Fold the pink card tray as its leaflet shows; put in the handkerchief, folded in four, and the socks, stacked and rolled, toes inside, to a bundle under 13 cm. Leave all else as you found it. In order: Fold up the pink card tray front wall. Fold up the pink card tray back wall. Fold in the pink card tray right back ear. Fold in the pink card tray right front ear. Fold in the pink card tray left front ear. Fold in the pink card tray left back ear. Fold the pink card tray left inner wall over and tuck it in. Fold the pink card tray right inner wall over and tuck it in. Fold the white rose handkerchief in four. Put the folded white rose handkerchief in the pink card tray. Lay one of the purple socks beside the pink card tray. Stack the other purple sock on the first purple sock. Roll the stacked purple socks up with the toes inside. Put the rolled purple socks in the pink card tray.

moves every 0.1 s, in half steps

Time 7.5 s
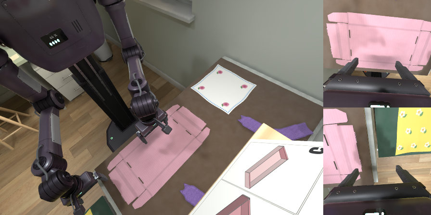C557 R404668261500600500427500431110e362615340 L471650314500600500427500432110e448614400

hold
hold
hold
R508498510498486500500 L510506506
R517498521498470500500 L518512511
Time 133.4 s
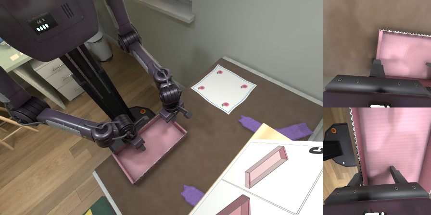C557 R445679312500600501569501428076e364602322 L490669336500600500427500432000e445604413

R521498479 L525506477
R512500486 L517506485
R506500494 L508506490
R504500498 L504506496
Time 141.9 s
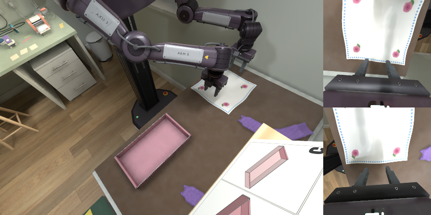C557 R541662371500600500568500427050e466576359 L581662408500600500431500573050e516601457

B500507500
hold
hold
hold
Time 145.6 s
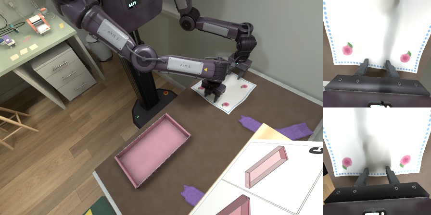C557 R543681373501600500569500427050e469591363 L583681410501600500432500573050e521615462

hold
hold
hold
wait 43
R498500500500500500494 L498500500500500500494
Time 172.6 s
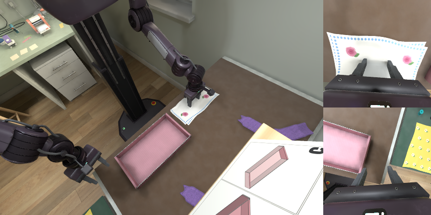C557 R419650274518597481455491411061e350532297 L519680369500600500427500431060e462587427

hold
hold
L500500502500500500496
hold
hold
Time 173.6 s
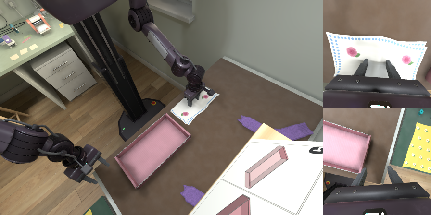C557 R419650274518597481455491411061e350532297 L519680369500600500427500431052e463587427

hold
L500500502500500500496
hold
L500502504500500500497
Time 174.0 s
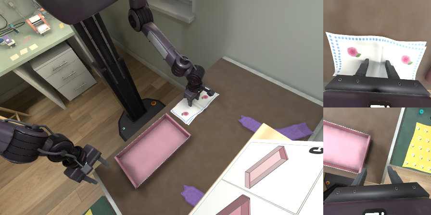C557 R419651274518597481455491411061e350532297 L519680369500600500427500431048e463587427

hold
hold
L500502502500500500497
hold
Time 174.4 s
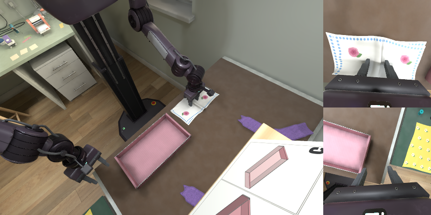C557 R419650274518597481455491411061e350532297 L519680369500600500427500431043e463587427

hold
hold
L500500504500500500497
L500500504500500500497
L500502502500500500497
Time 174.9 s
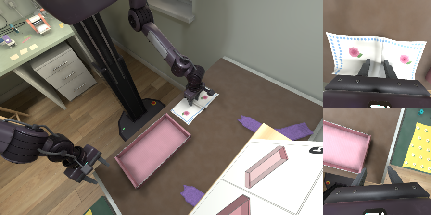C557 R419651274518597481455491411061e350532297 L519680369500600500427500431040e463587427

hold
L500500504500500500497
hold
L502502502
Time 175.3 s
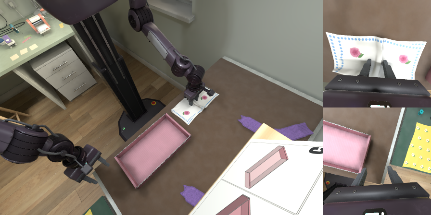C557 R419651274518597481455491411061e350532297 L519680369500600500427500432035e463587427

hold
L500500502500500500497
L500500502500500500497
L500502502500500500497
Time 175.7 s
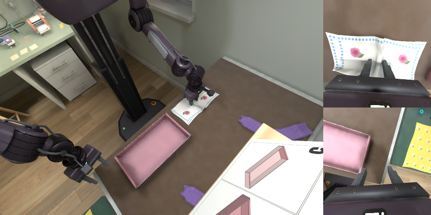C557 R419650274518597481455491411061e350532297 L519680369500600501427500432029e463587427

hold
L500500504498500500497
hold
L500502502
hold
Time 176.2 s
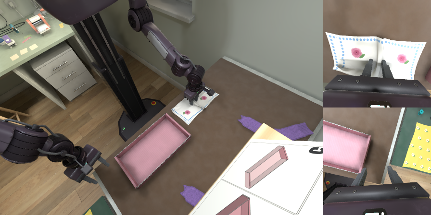C557 R419650274518597481455491411061e350532297 L519680369500600500427500432026e462587427

L500500502500500500497
hold
L500502502500500500497
hold
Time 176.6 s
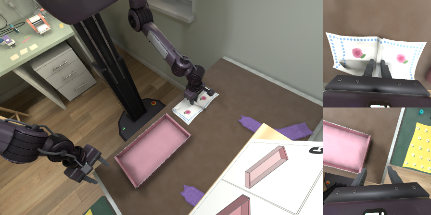C557 R419650274518597481455491411061e350532297 L519680369500600500427500432021e462587427

L500500502500500500497
hold
hold
hold
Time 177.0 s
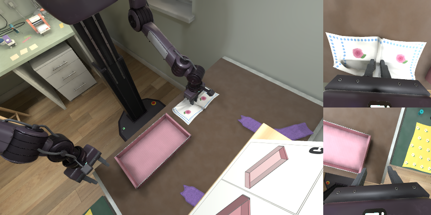C557 R419650274518597481455491411061e350532297 L519680369500600500427500432018e463587427

L500502502500500500496
hold
hold
hold
L500500504500500500493
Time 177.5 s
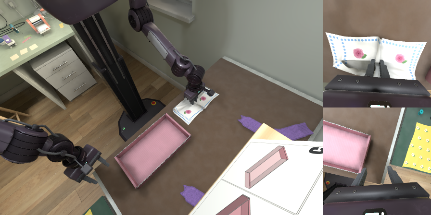C557 R418650274518597481455491411061e350532297 L519680369500600500427500432014e463587427

L500500502500500500493
L500502502500500500495
L500500502500500500495
L500500502500500500495
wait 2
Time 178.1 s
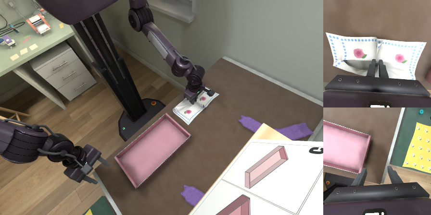C557 R419650274518597481455491411061e350532297 L519680369500600501427501431009e463587427

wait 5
L500502504498500500510
L500502504498500500505
hold
hold
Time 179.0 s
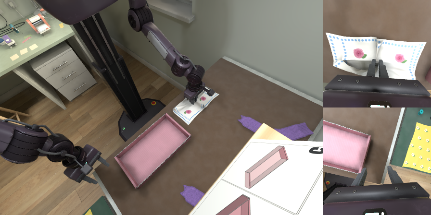C557 R418650274518597481455491411061e350532297 L519680369500600500427500432013e462587427

hold
hold
L500500502500500500497
hold
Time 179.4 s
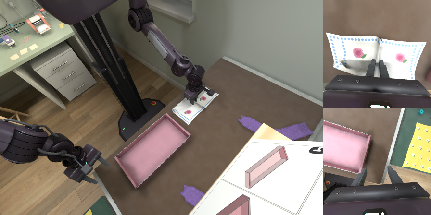C557 R419650274518597481455491411061e350532297 L519680369500600500427500432012e462587427

L500502502500500500509
hold
hold
hold
hold
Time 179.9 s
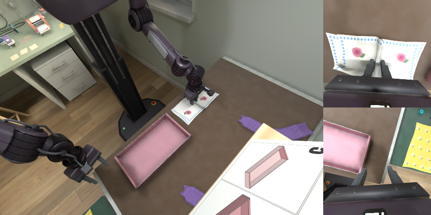C557 R419650274518597481455491411061e350532297 L519680369500600500427500432021e463587427

hold
L500500504500500500507
hold
hold
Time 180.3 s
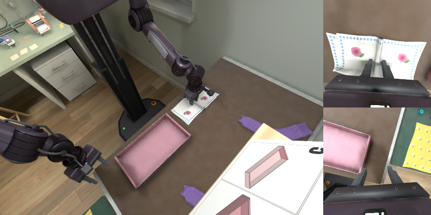C557 R419651274518597481455491411061e350532297 L519680369500600500427500432028e462587427

hold
L500502502500500500507
hold
hold
hold
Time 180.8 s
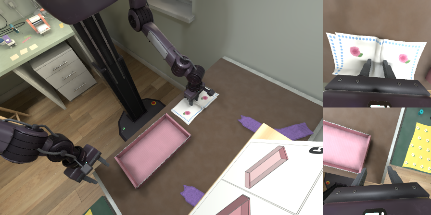C557 R418650274518597481455491411061e350532297 L519680369500600500427500432034e463587427

L500500502500500500507
hold
hold
hold
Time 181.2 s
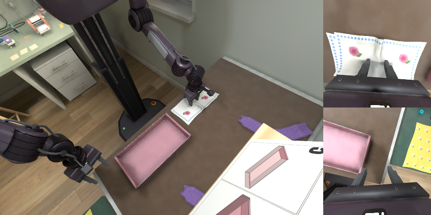C557 R419651274518597481455491411061e350532297 L519680369500600500427500432041e463587427

L500502502500500500507
hold
hold
hold
L500500502500500500507
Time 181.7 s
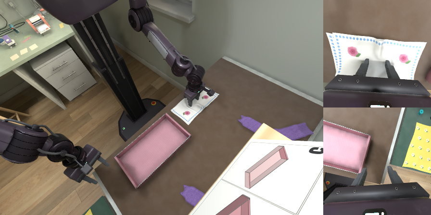C557 R418650274518597481455491411061e350532297 L519680369500600500427500432048e463587427

hold
hold
hold
L500502502500500500508
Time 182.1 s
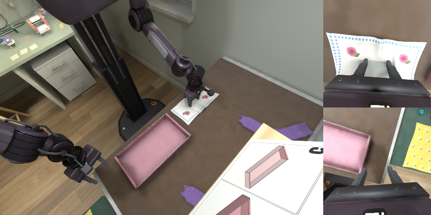C557 R419650274518597481455491411061e350532297 L519680369500600500427501432060e463587427

hold
hold
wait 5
L498496502
L498488502
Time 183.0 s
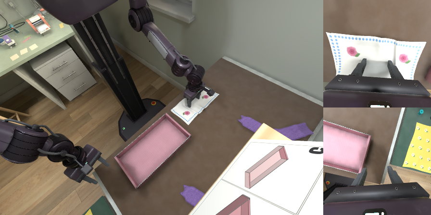C557 R419651274518597481455491411061e350532297 L519680369500600501427500432062e463587427

L502478504500500500495
L508468508
L517462517498500500490
L529464527
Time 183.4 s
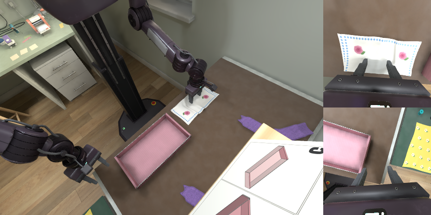C557 R419650274518597481455491411061e350532297 L521674370500600500427500432056e462587430

L539472537500500500491
L547480542
L551488544
L549494542
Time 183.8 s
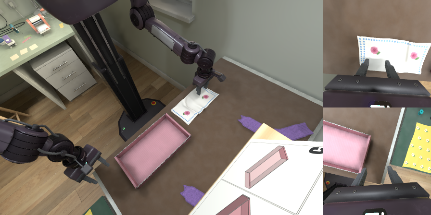C557 R419650274518597481455491411061e350532297 L531669379500600500427500432047e464588432

L543500537
L535504533
L523504523500500500497
L512502510500500500497
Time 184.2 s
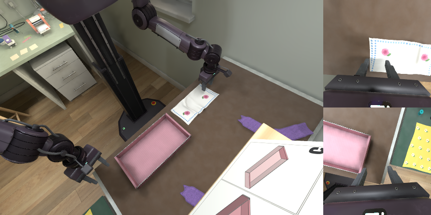C557 R419650274518597481455491411061e350532297 L539670385500600500427500432047e466588432

hold
L500500502500500500497
hold
hold
hold
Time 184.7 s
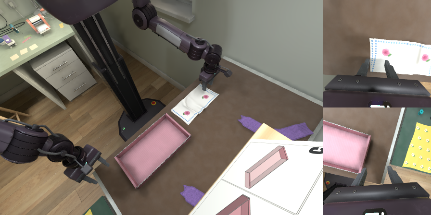C557 R419650274518597481455491411061e350532297 L539670385500600500427500432044e467588432

L498518502498500500496
L496536500498500502500
L496540500
L498532500
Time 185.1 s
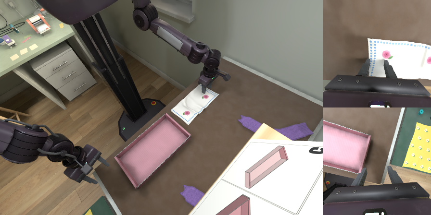C557 R419651274518597481455491411061e350532297 L539677385499600500427499432040e468588429

L498522502
L500516502
L500510502
L500506502
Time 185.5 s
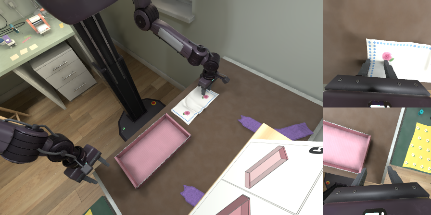C557 R419650274518597481455491411061e350532297 L538680385499600500427499432040e469587428

hold
L500502504500500500496
L498502502
L498502500498500502492
L496502500
L494502498500500500490
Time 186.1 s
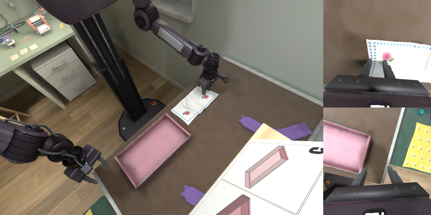C557 R419650274518597481455491411061e350532297 L538680385499600499427499431032e469587428

L492502498500500500500
L494502500498500502494
L494502498
L494502498500500502496
